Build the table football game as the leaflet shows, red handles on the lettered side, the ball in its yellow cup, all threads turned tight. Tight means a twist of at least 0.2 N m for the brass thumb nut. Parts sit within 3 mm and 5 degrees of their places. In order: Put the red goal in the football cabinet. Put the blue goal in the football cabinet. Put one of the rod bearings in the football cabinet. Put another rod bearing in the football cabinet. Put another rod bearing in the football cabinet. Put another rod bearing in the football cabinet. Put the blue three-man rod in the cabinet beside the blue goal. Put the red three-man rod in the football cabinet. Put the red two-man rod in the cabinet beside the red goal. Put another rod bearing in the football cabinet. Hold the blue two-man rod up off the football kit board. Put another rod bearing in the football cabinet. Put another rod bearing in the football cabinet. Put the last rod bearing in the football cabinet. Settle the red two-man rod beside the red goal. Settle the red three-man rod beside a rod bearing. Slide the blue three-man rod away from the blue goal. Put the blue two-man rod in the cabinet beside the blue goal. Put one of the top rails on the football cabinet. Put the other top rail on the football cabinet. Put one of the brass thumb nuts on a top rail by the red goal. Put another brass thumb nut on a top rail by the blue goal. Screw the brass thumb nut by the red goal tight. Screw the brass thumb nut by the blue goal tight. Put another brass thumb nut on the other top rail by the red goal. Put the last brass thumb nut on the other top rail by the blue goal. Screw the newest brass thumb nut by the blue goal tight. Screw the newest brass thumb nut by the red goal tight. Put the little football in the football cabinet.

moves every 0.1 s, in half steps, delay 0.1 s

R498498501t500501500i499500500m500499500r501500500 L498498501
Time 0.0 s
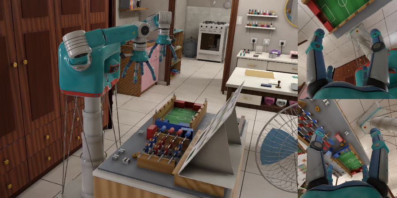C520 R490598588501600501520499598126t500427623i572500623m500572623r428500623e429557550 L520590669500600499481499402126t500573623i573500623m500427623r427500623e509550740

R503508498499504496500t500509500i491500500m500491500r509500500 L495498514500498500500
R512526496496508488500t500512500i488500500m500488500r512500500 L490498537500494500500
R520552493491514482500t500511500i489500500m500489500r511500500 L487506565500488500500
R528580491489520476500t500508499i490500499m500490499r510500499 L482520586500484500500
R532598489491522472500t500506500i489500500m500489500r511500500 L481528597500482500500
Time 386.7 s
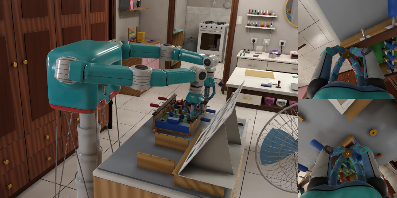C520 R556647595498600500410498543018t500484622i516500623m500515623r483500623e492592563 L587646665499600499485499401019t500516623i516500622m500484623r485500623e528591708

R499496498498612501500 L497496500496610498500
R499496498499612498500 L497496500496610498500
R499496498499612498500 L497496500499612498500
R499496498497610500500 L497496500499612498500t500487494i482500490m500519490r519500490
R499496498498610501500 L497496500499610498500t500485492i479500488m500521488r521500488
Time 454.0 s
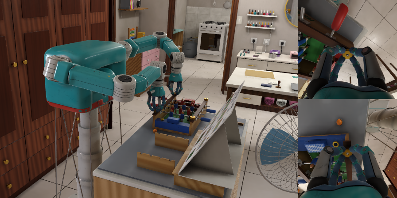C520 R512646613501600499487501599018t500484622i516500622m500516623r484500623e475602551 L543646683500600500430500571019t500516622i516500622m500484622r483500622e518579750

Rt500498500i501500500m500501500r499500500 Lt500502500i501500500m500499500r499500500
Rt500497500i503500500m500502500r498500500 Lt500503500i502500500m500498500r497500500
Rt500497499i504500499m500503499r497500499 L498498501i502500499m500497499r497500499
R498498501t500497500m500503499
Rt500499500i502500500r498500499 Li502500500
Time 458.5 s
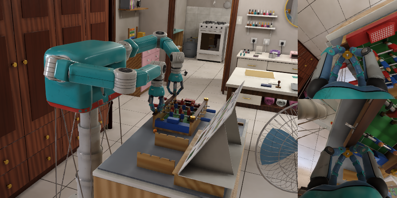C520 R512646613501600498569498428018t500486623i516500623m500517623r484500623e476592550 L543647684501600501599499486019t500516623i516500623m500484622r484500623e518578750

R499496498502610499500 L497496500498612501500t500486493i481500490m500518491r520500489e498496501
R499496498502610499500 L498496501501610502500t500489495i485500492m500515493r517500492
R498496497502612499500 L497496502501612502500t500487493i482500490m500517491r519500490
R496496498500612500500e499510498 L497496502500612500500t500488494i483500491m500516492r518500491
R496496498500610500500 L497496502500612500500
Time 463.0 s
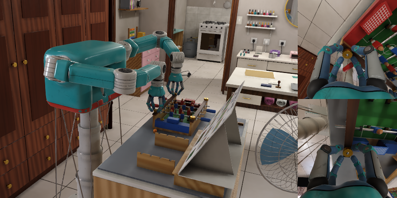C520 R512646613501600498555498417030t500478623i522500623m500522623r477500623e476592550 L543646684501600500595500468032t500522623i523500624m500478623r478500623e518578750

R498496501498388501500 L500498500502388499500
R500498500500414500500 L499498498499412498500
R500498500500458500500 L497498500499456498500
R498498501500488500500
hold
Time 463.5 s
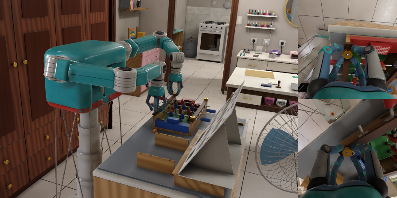C520 R512646613501600498598499482030t500478623i522500623m500522623r477500623e476591550 L543647684501600500588499547032t500522623i523500624m500478623r478500623e518578750

Rt500505500i495500500m500496500r505500500 Lt500495500i494500500m500507501r505500500
Lm500510501
Rt500505500m500496500r506500500 Lt500494500i494500500m500505500r505500500
Rt500505500i495500500m500495500r506500500 Lt500494500i494500500m500503500r506500500
Rt500501500i495500500r504500500 Lt500496498i495500498m500507497r505500498
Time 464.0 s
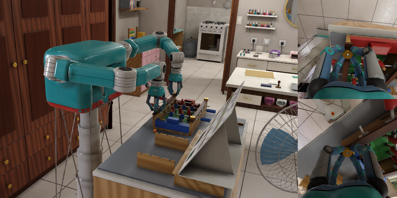C520 R512646613501600499598499482023t500482623i518500623m500519623r481500624e476591550 L542647684501600500589499547023t500518624i518500624m500483624r482500624e518578750

Rt500502499i498500499m500499499r503500498 Lt500491495i487500493m500516492r513500493
Rt500508496i490500495m500490495r512500494 Lt500486491i479500487m500524486r521500487
Rt500514493i482500490m500482490r520500489 Lt500484491i479500487m500525485r522500487
Rt500517491i478500487m500478488r524500486 Lt500489495i486500493m500518491r516500492
Rt500516491m500479488 Li486500493
R498496501500524500500 L500496500500524500500
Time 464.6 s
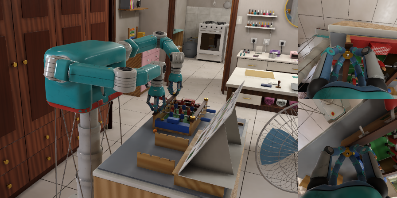C520 R512646613501600499598499482018t500484623i516500623m500516622r484500623e476591550 L542647684501600500589499546020t500517623i515500623m500484623r483500623e518578750

R498496501500568500500t500513493i482500490m500483491r520500489 L500496500500568500500
R498496501502600499500t500510495i485500493m500486493r516500492e500510500 L500496500501600502500e503496498
R497496500502610499500i485500492 L498496501501610502500
R497496500502610499500 L500496500500612500500
R498496501500612497500 L498496501498612501500
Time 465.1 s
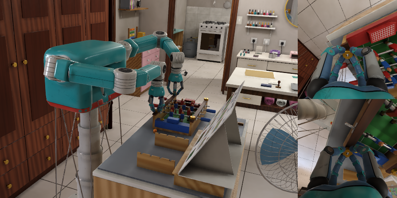C520 R512646613500600499569499428018t500484623i516500623m500517623r484500623e476592550 L543647684500600501599500485020t500517623i515500623m500484624r483500623e518578750

R497496500500612497500 L497496500500612500500
R497498500502610499500 L497496500500612500500
R497498500502610499500 L497496500501612502500
R497496500502612499500 L497496500501610502500e502494496
R497496500502612499500 L497496500500612503500
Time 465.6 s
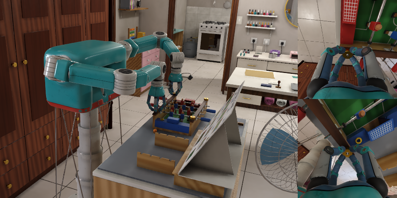C520 R512646613501600498474499403019t500484623i516500623m500517622r484500623e476593550 L543647684501600501538500407020t500517623i515500623m500484624r483500623e518579750

R497496500502610499500e500516503 L497496500498612501500
R497496500502610499500t500513493i482500490m500484491r518500490 L496496501500612500500
R497498500502612499500t500514492i480500489m500482490r521500488 L496496501501612502500
R497498500500612500500t500511494i485500492m500486493r516500492 L498496501501612502500t500488494i484500492m499519490r517500491
R496496501500610500500t500513493i483500490m500484492r518500490 L497496502500612503500t500486492i482500490m499521488r519500489
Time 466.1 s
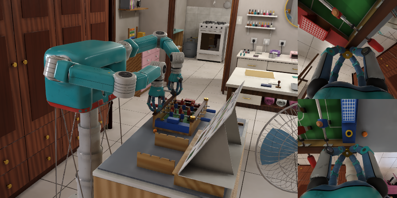C520 R512646613501600499404500473018t500484623i516500623m500516622r484500623e476596550 L543647683501600501440501420020t500517623i516500623m500484624r484500623e518578750

R496496501500610497500 L497496502500612500500t500488494i485499492m499519490r517500491
R496498501500612497500i482500490m500483491r520500489 L497496502500610500500m499519490
R496496501502612499500t500514492i481500489m500482490 L497496502501610502500m499518491r516499492
R497496500502610499500t500515492i480499489m500481490r522499488 L498496501501612502500m499519490r517499491
R497496500502610499500t500516491i479499488m500480489r523499487 L498496501501612502500t500487493i482499490m499521488r519499490e502492496
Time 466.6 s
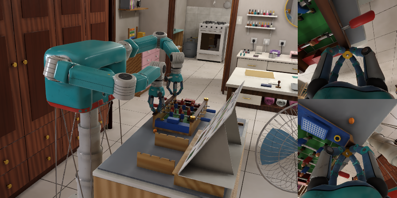C520 R512646613501600499435502576018t500484623i516500622m500516622r484500623e475599550 L543647683501600501402500521020t500517623i516500623m500484624r484500623e518579750

R496496501502612499500i479499488r523499487 L497496502500612500500t500488494i484499492m499519490r517499491
R497498502500588500500t500508496i489500495m500489495r512500494e498520507 L498496501500588500500t500494497i492500496m500510495r509500496
R497496502500544500500t500499500i500500501m500499500r501500500 L498496501500544500500t500501500i500500501m500501500r501500500
Rt500498500i502500500m500501500r499500500 Lt500502500i501500500m500499500r498500500
R497498500t500498500i503500500m500503500r498500500 Lt500503500i502500500m500497500r497500500
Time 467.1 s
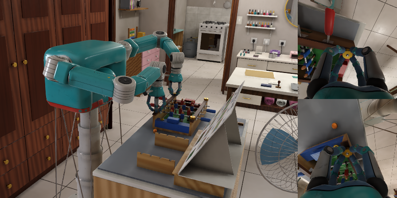C520 R512646613501600498499502600019t500483623i516500623m500517622r483500623e475602551 L543647683501600500439500580021t500518623i516500623m500483624r483500623e518578750

Rt500497499i504500499m500504499r497500499 Lt500503499i503500499m500496499r496500499
Rt500497500 Lt500503500i504500500
Ri502500500m500502500r497500500 Li503500500
R498498501500476500500r498500500 L498498501500476500500i503500500m500497500
R498496501498432501500t500499500i501500500 L498498501500432500500m500498500
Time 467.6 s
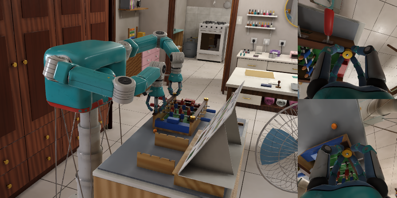C520 R512646613501600498499502600028t500479623i521500622m500521622r479500623e475602551 L543647683501600500440500580030t500522623i520500623m500479623r479500623e518578750

R498496501498402501500t500499500m500501501 L498496501500400500500m500499500
R500498500498392501500 L498496501499390498500
R500498500498390501500t500499500i501500501 L498498501500390497500
R498496501498388501500 L498498501502390499500
R498496501500388500500 L497498500500388500500
